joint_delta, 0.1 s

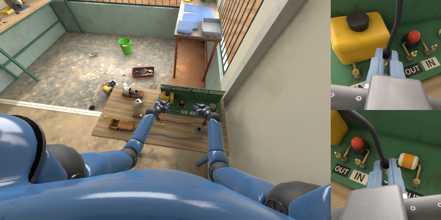R joints 2 9 74 40 -39 -52, 647 -145 86, 72 38 -57, 47 -88 0, 12. L joints -9 9 70 39 -27 -46, 648 65 84, 77 -40 -50, -46 -89 0, 12. Torso joints 777. Base. Camera 99 10 888, 51 7 -85, 14 -99 0

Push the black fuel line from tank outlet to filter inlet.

R499500495502505496489 L499501494504504495488 B500500500
